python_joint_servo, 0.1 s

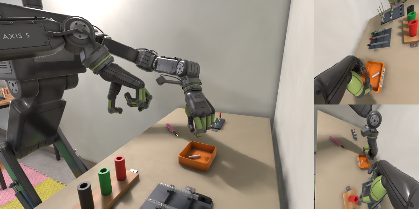R joints 73 40 -77 106 63 -62 22, 500 -76 936, 1 -3 -100, 71 70 -2, 25, tips 17 19 106, 16 75 107, 7 44 74, -10 40 66, -21 39 60. L joints 65 19 -69 55 77 -51 -23, 633 70 835, 0 0 -100, -63 77 0, 6, tips 17 -31 106, 18 -62 108, 7 -43 74, -10 -40 66, -21 -39 59. Torso joints 417. Base. Camera 786 -435 1087, -47 84 -27, 88 48 -4
right.servo_j([1.274, 0.693, -1.346, 1.852, 1.102, -1.082, 0.386])
right.gripper.move(0.025)
right.move_thumb(0.017, 0.019, 0.106)
right.move_index(0.016, 0.075, 0.107)
right.move_middle(0.007, 0.044, 0.074)
right.move_ring(-0.010, 0.040, 0.066)
right.move_little(-0.021, 0.039, 0.060)
left.servo_j([1.129, 0.331, -1.196, 0.969, 1.345, -0.896, -0.404])
left.gripper.move(0.006)
left.move_thumb(0.017, -0.031, 0.106)
left.move_index(0.018, -0.062, 0.108)
left.move_middle(0.007, -0.043, 0.074)
left.move_ring(-0.010, -0.040, 0.066)
left.move_little(-0.021, -0.039, 0.059)
torso.move(0.417)
base.move(0.000, 0.000, 0.000)

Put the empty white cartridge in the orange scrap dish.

right.move_middle(0.007, 0.044, 0.073)
right.move_little(-0.021, 0.039, 0.059)
left.servo_j([1.146, 0.459, -1.184, 1.190, 1.325, -0.968, -0.287])
left.gripper.move(0.007)
left.move_thumb(0.018, -0.032, 0.107)
left.move_middle(0.007, -0.044, 0.074)
left.move_ring(-0.010, -0.040, 0.067)
